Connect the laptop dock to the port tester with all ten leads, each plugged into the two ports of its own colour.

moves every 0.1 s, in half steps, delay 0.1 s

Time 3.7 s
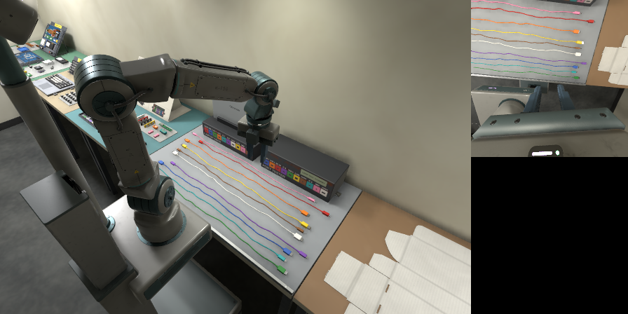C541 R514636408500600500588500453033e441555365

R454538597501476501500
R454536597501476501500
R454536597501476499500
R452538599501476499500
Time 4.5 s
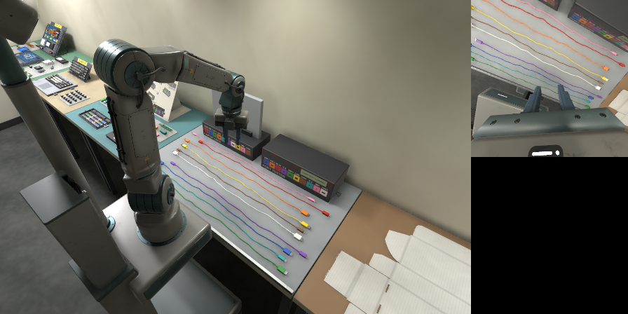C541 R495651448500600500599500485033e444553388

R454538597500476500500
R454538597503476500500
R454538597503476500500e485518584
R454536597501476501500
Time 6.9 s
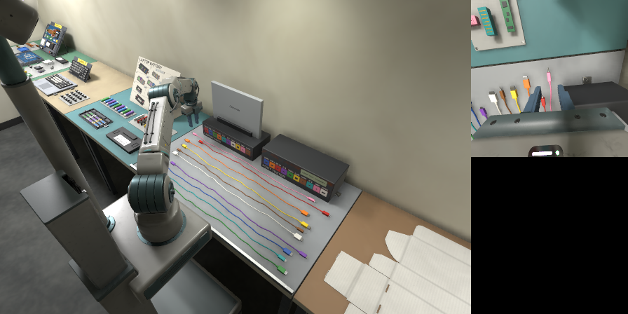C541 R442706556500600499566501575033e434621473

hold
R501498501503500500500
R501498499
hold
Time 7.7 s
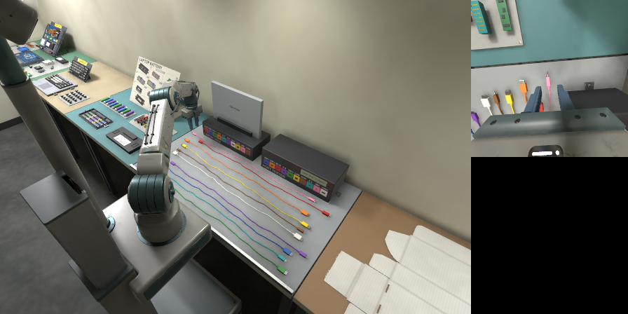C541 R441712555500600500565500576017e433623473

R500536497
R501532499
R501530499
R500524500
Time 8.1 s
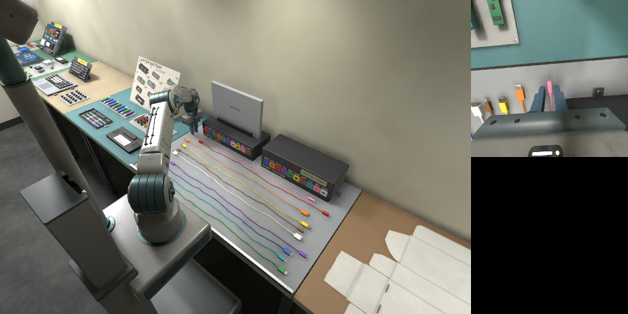C541 R441719555500600500565500576017e433627474

R501518499
R500508500
hold
R500502500
R500502500500500500483
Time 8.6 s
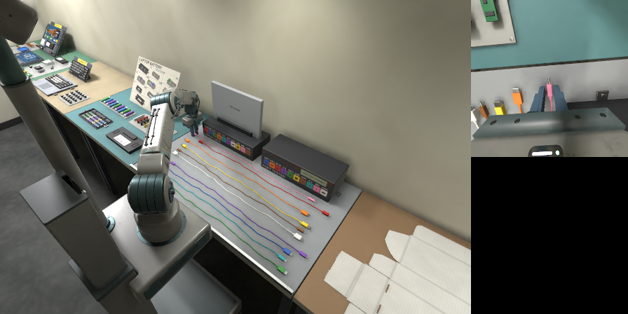C541 R441721555500600500565500576017e433628475

hold
hold
hold
R500498500
R500474500500508500500
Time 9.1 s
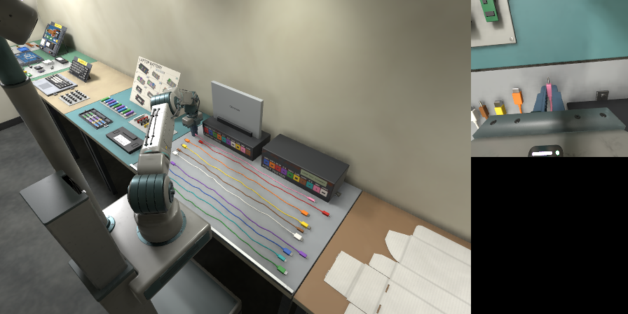C541 R441721555500600500565500576009e433628475

R501444499500516500500
R507420493500526500500
R515418486500534500500
R529430470500540500500
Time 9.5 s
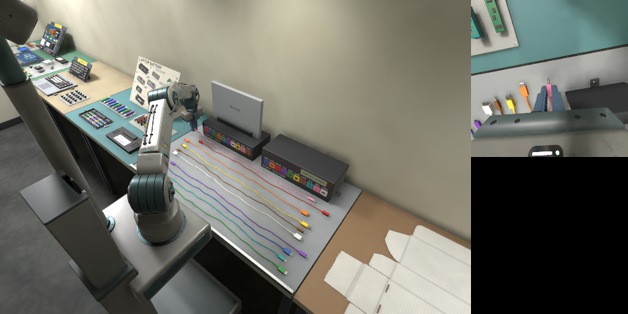C541 R443708554500600500577500564009e433618472

R541446456500542500500
R553466443499542499500
R559482440499540499500
R560494436500540500500e507450475
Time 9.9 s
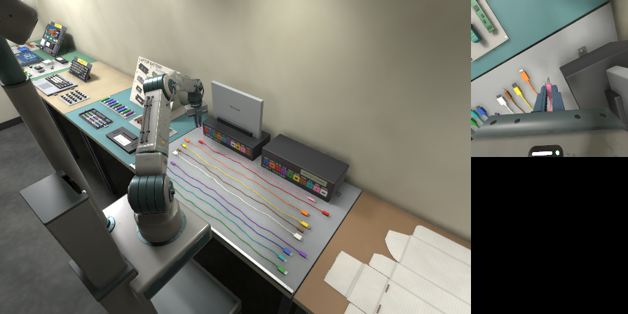C541 R453700544500600500592500539009e434604466

R562498437500540500500
R562498437500540500500
R562498437499540501500
R563500436499542501500
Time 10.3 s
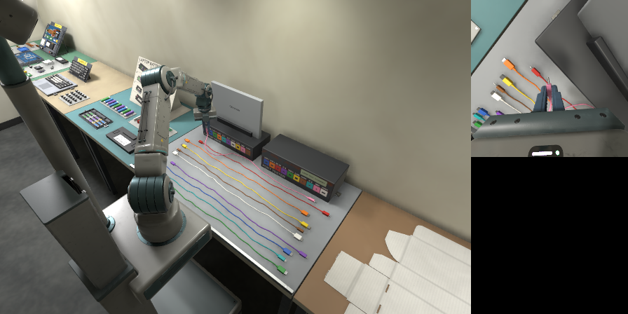C541 R465699531500600501599500511009e437596461

R560500436499540499500
R560500436499540499500
R560498436500540500500e512478483
R562498437500540500500
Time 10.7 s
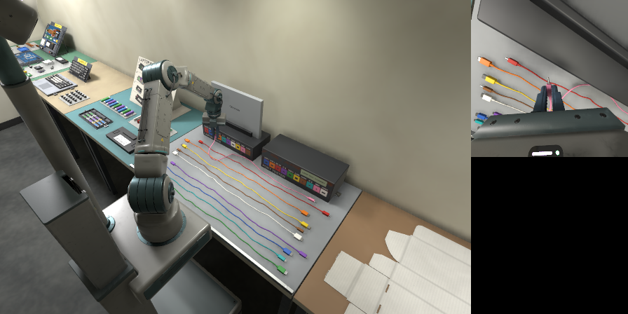C541 R478700518500600500598500482009e440590457

R560500439500540500500
R560502439499540499500
R562504437499542499500
R562514443500540500500
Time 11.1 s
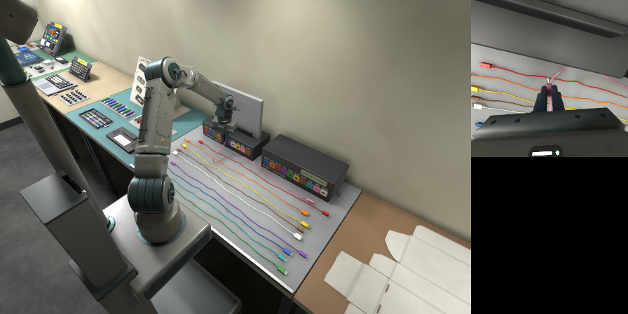C541 R490700506500600500589500454009e444587455

R561524451500538500500
R549538471500530500500
R533544491500522500500
R518532502500512500500
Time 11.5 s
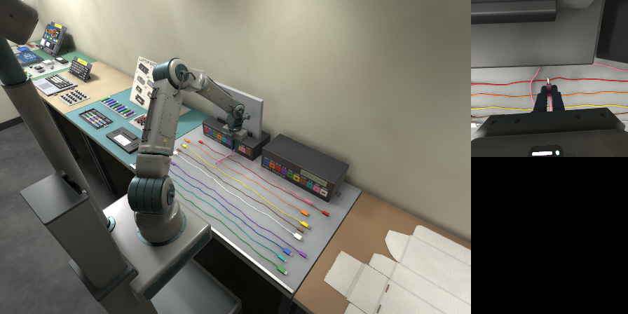C541 R501707499500600500577500436009e450591456

R511512506
R505500506
hold
hold
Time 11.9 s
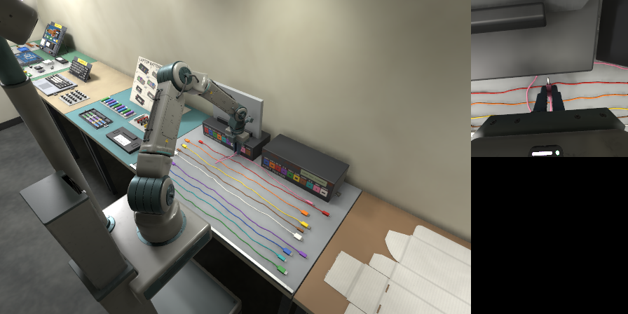C541 R502708500500600500575500434009e451592458

hold
R504510504
R510520510501500501500
R512518510
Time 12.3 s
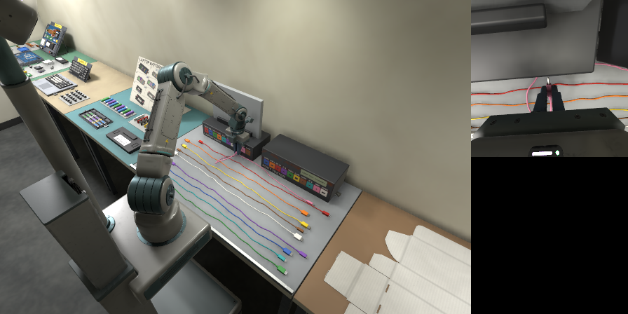C541 R503710501500600500575500434009e453594459

R510506507
R505498506
R508498512
R520500522e505520512
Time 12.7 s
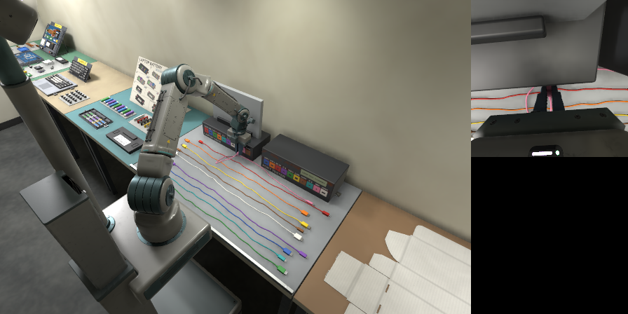C541 R505711503499600500575501434009e454596459

R529500531
R523500528
hold
R507500510
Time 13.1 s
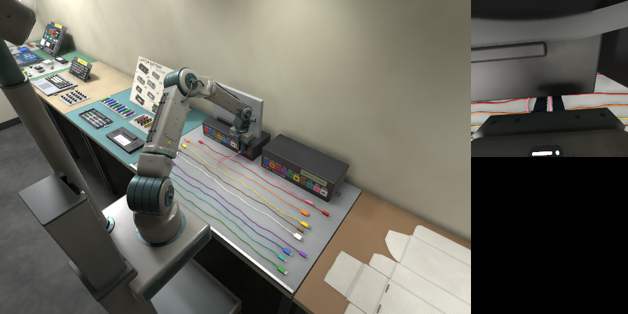C541 R507711505498600499576501434009e455600461

R497500500
R497500497
hold
R499498499
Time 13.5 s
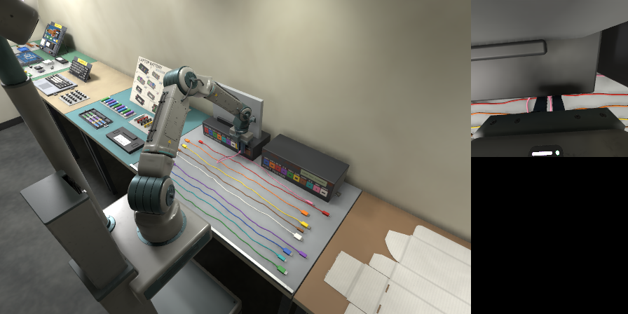C541 R507711505499600501576501434009e455598461

hold
R499498499500500500510
R499498499500500500506
hold
hold
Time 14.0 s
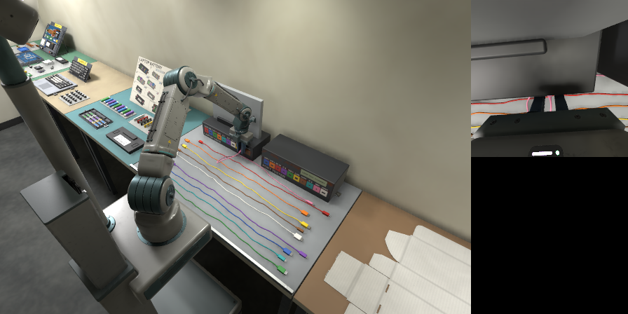C541 R507711505499600501575501434015e455598460

R500496500500502500500
R499470493500506500500
R502444482500514500520
R529444457500526500500
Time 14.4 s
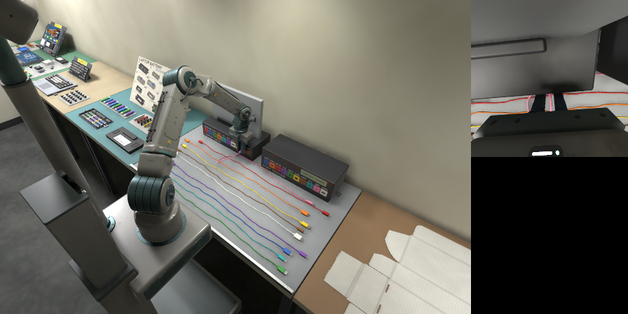C541 R506707504499600501574501432015e453594458

R556464434500534500500
R577486421500540500500e532486481
R581494417500540500500e537496487
R581502417499540501500
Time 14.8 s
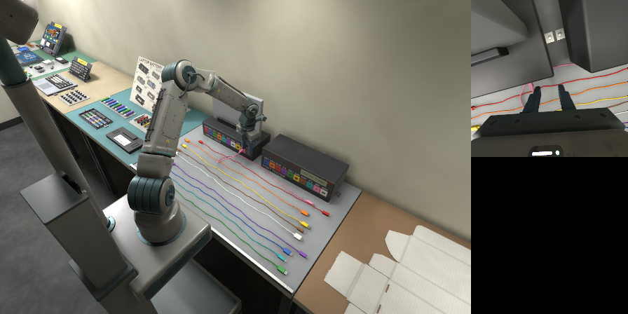C541 R518701491500600501555501417035e459590454

R582502418500540500500
R584502417499540499500
R581502417499540499500
R582502418500540500500
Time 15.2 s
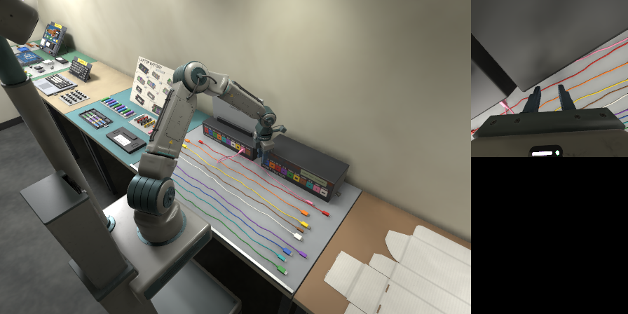C541 R535701474500600501530501405035e469591451

R584502417500542500500e554518488
R582502418500540500500e554524488
R581502420499540499500
R582502418499540499500
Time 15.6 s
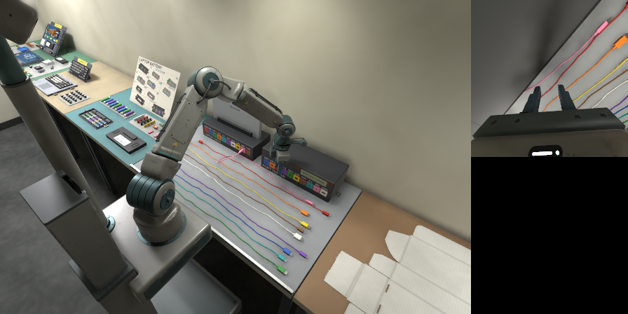C541 R552702458500600501501501400035e481595448

R584500417500540500500
R582502418500540500500
R581502417500540500500
R580502418499540499500e563540471
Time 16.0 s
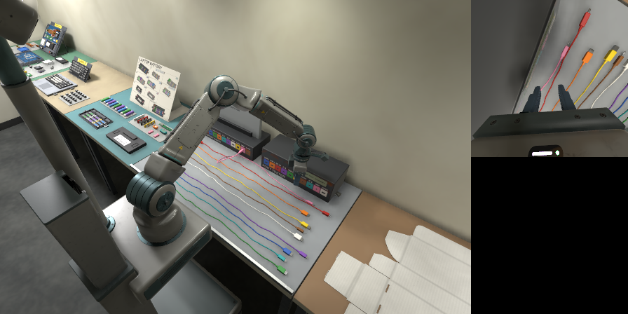C541 R569702441500600500473500404035e494601442

R581504420499540499500e563546468
R581510420499540499500e567550463
R577518424500540500500e567554457
R556530443500534500500
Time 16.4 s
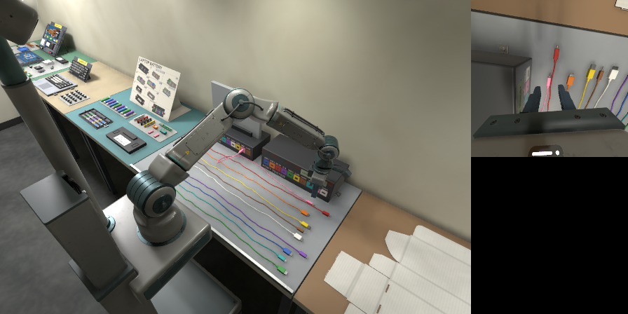C541 R586703425500600500447500415035e508611435

R532540467501524499500
R513528488500512497500
R504512496
hold
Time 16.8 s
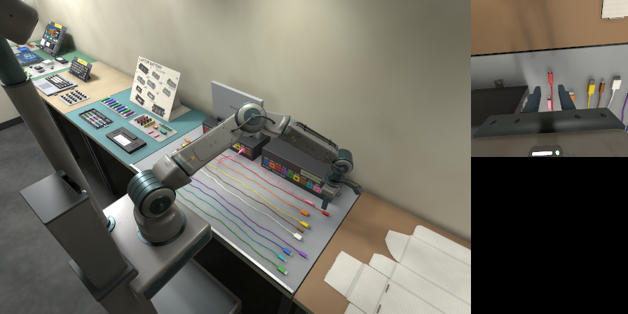C541 R592709418500600500435500424035e512617432

R499500501500500500500
R500502500500500500484
R502514493
R502530487
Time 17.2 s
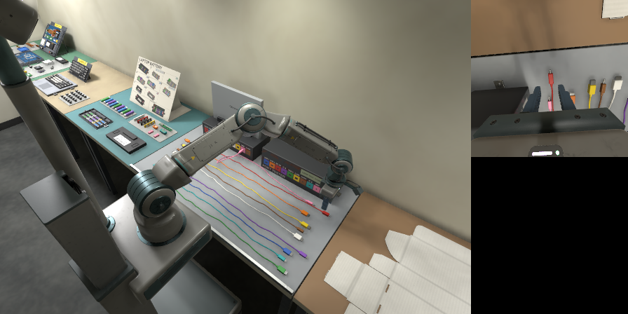C541 R592710418500600500435500424019e512617432

R503536489
R502534496
R500532500500498500500
R499532501
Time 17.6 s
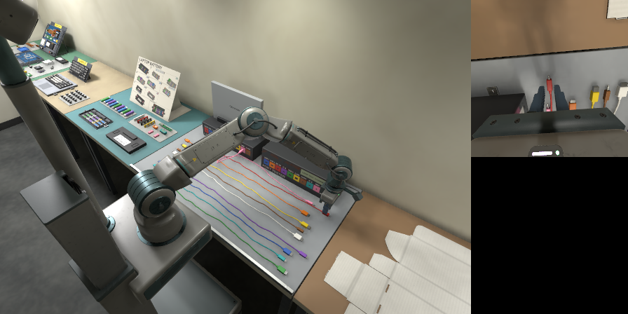C541 R592716417500600500435500424019e514621431

R500526500
R500516500
R500508500
hold
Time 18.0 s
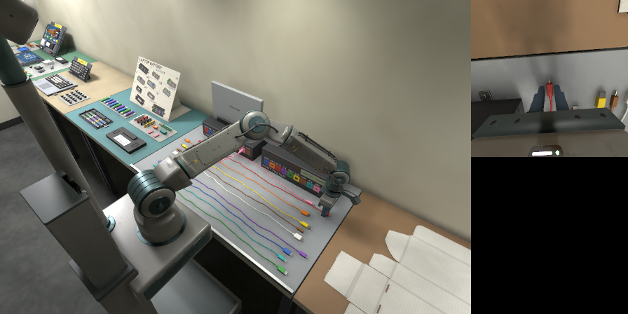C541 R592721417500600500435500424019e515623431

hold
R500502500500500500481
hold
hold
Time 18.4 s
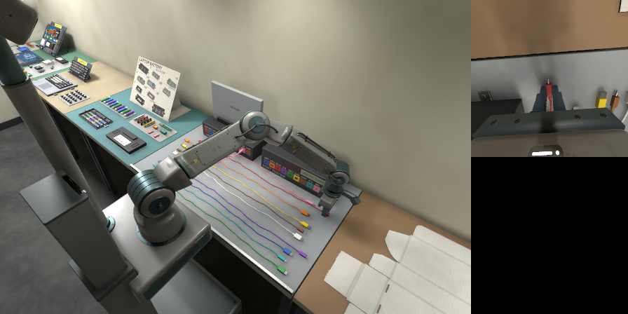C541 R592721417501600500435500424011e515623431

hold
R500488500500498500500
R499464501500490500500
R493440507500480500500
R484432515499468501500e476454509
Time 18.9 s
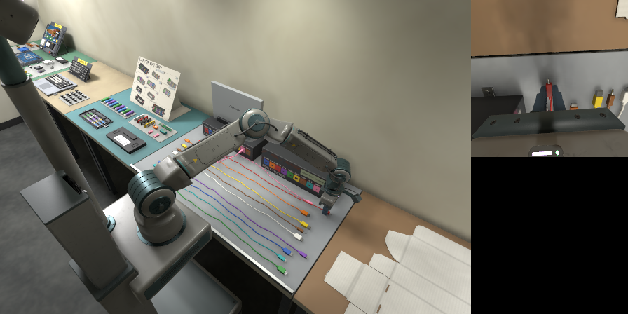C541 R592715417501600500441501419011e514619431

R472442526499462501500e467452517
R460456537499460501500e462452521
R453470543501460501500e459456524
R449482548501458501500
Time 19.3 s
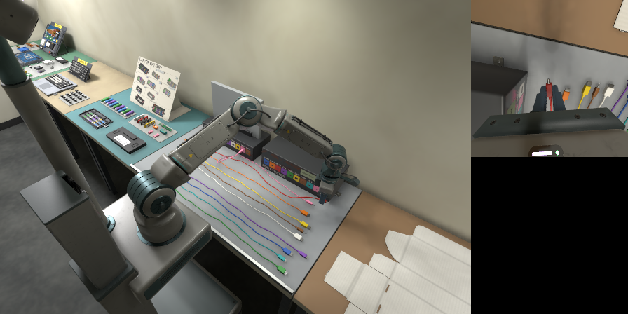C541 R585705424500600500465500406011e506609435

R449492550500458500500
R447498552500460500500
R446500550500460500500
R447500549500460503500
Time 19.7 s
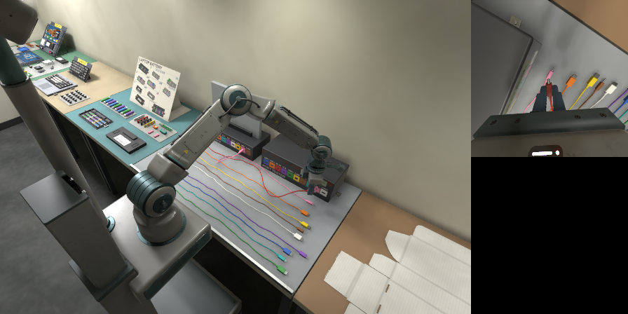C541 R574704434501600500493500400011e498602439

R447498549500460503500
R449498550500460500500
R446500550500460500500
R446500550500460500500e461480517
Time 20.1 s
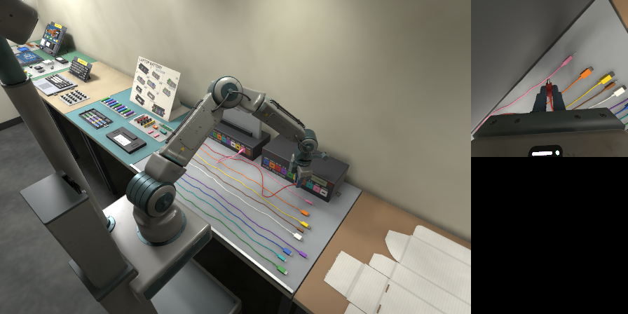C541 R563704444500600500522500402011e490596441

R447500549500460500500e463482516
R449500550500460500500e463482513
R449500550501460501500e467482509
R447504552501460501500
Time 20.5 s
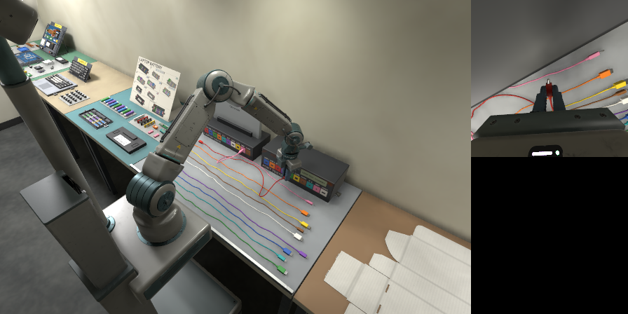C541 R552704454500600500549500413011e483593444

R451510551500460500500
R456522552500460500500
R470532547500464500500
R487542536500472500500
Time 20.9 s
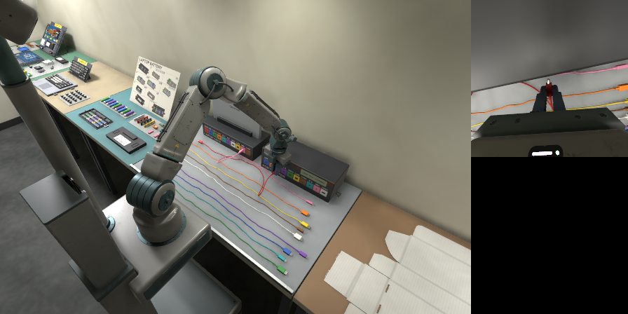C541 R543708464500600500571500429011e479592447

R498536524500484500500
R505520514
R505504509500498500500
hold
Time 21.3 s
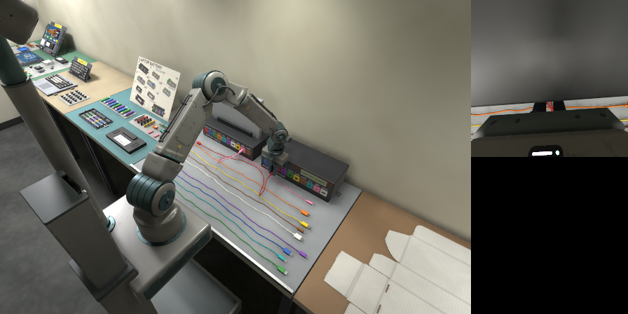C541 R543713468500600500576500435011e481596449

hold
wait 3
R501498499
hold
hold
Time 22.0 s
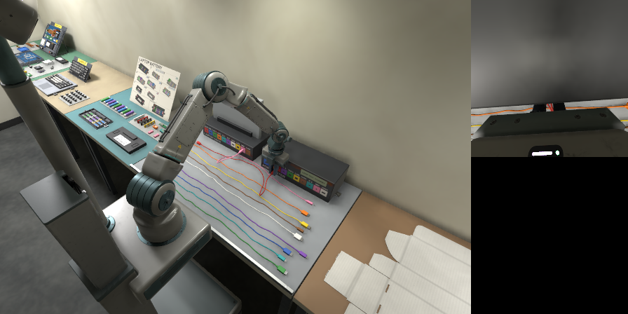C541 R544713468500600500576500435011e481596449

hold
R502494496503500500500
R505488493504502499500
R506490495
R504496502
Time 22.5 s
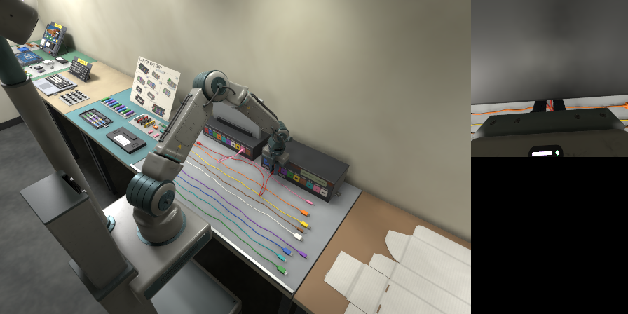C541 R544711467501600502575501434011e481595447

R505500509
R510500510
R516500518
R524498526
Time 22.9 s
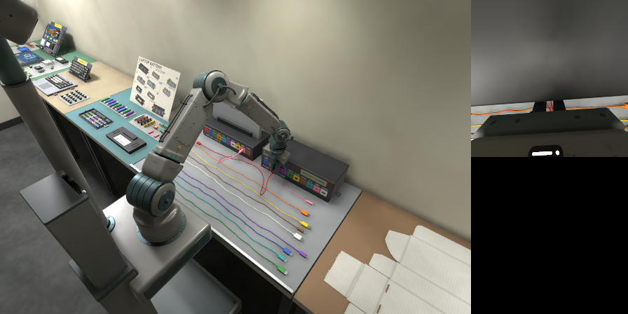C541 R546711469500600501575501434011e482596448

R522498523
hold
R508500506
R500500497
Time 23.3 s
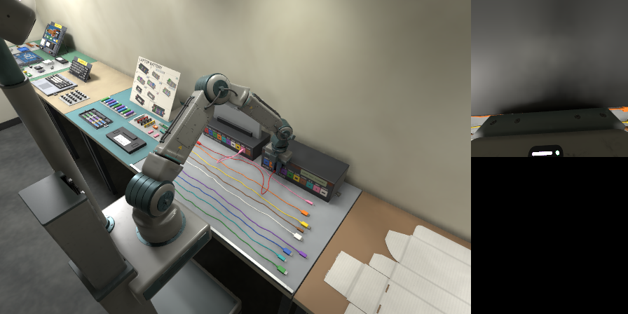C541 R547711470499600500575501434011e483598449

R499500496
R497498497
hold
R499498496
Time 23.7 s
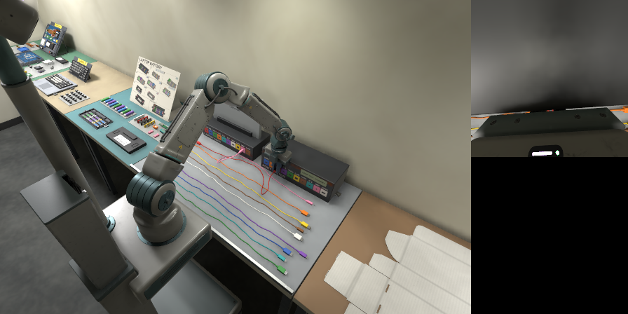C541 R547711470501600502575501434011e482597448

R499498496500500500510
R499498496500500500506
R497494500
R496478498500506500500
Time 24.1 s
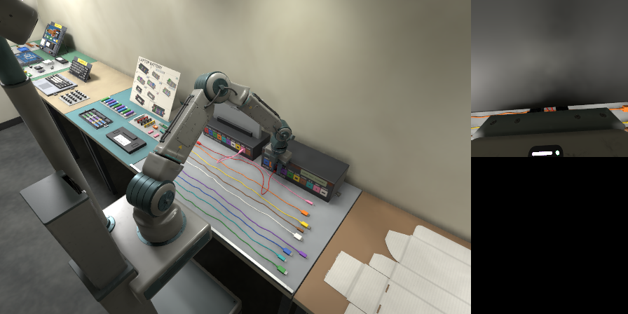C541 R547711469501600502575501434017e482596448

R496460493500512500507e479478495
R501454477500524500500e480476494
R508462465500534500500e489480491
R517476457500538500500e499488490
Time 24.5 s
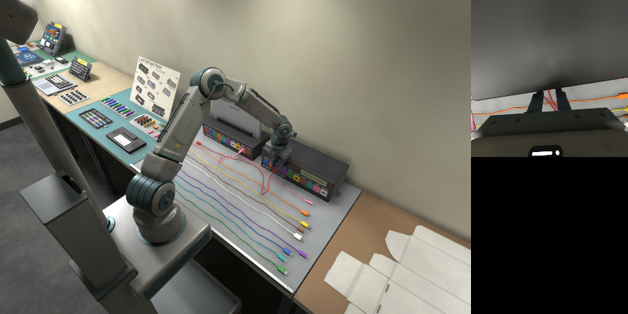C541 R547703466501600502564501424024e479591446

R523488451500538500500
R525498450499540501500
R525500450499540501500
R526502449500540500500
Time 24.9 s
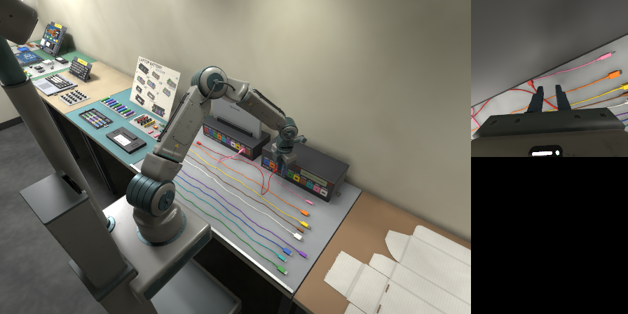C541 R552702456501600501541501409024e481591444

R526502449500538500500
R526502449500540500500
R525502450499540501500
R525502450500540500500
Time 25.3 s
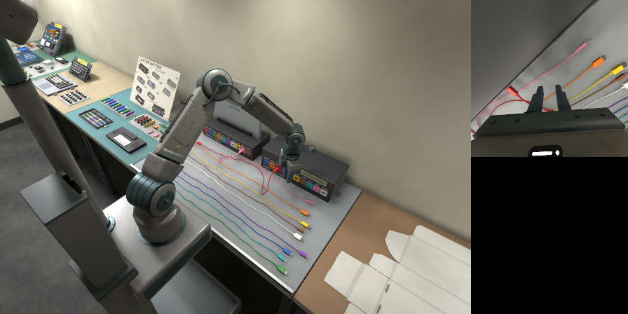C541 R557702446501600501514501401024e485593442

R525502450500538500500
R526502449500538500500
R525502450500538500500e520516498
R526502449500540500500
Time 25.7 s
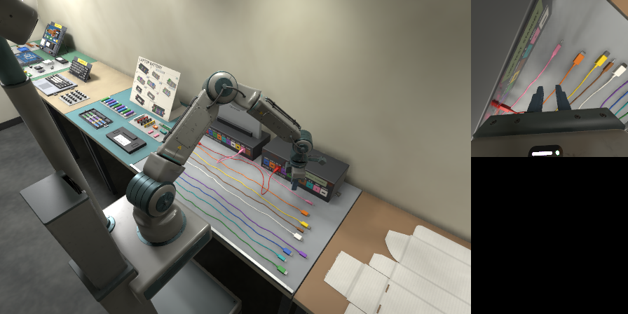C541 R562702435501600501486501401024e489595441

R523502451499540501500
R525504450499540501500
R525508450500538500500
R523514451500538500500
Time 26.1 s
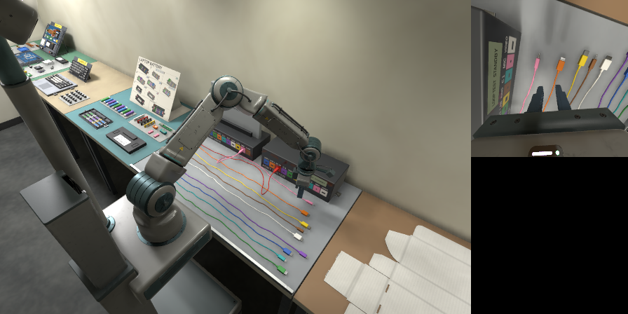C541 R567703425500600500459500409024e494598439

R523518454500538500500
R517530465500536500500
R512534478499532499500
R505526490499520499500
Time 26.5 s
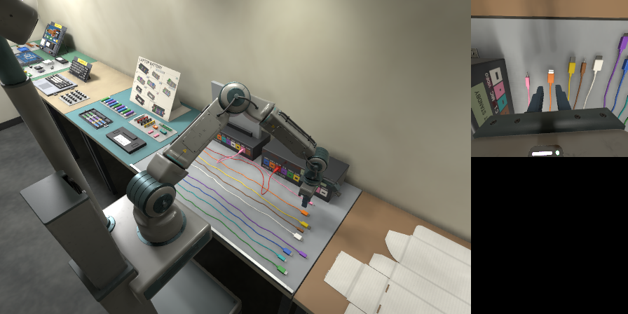C541 R571709418500600500438500422024e500603438

R503508497500508500500
R499500499
hold
R499504501500500500500
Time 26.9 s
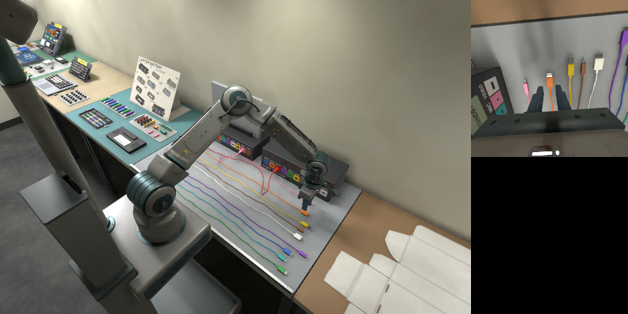C541 R571710417500600500435500424024e500604438

R499518501500502500500
R499534499500504500500
R499546499
R500546500500502500500e512532508
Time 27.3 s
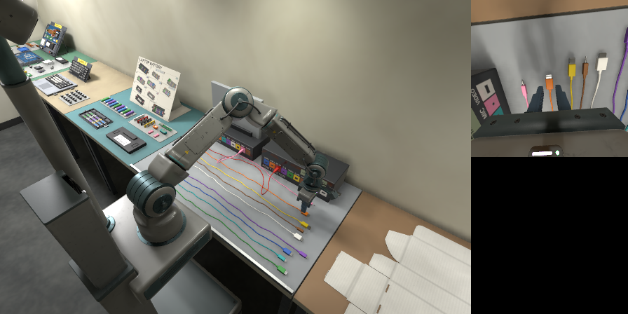C541 R571716417500600500433500425024e502607438

R499536501
R500522500
R500510500
hold
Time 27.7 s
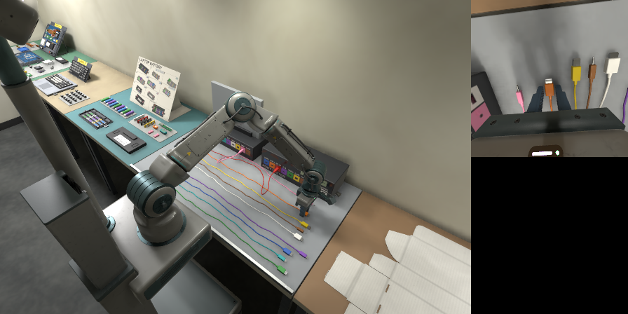C541 R571721417500600500433500426024e504611439

hold
R500502500500500500476
hold
hold
hold
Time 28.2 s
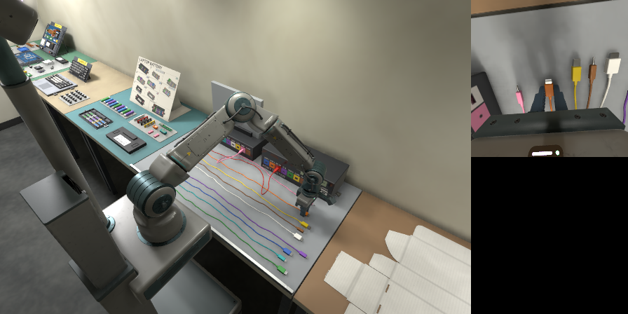C541 R571721417500600500433500426016e504611439

R500496500
R500476500500492500500
R499450501500484500500
R495436507500474500500
R491436514499466501500
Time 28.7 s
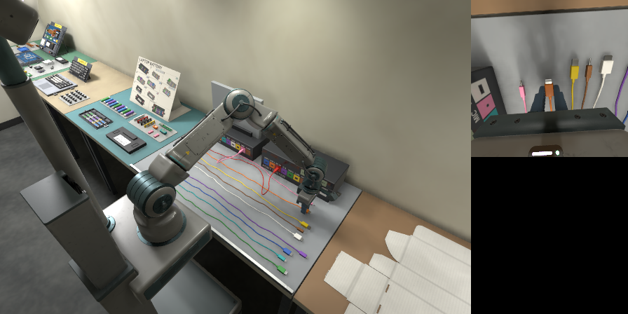C541 R571713418500600500441501419016e501605438

R482446528499460501500
R473454539500458500500
R466468548500458500500
R464480552500458500500e463474516
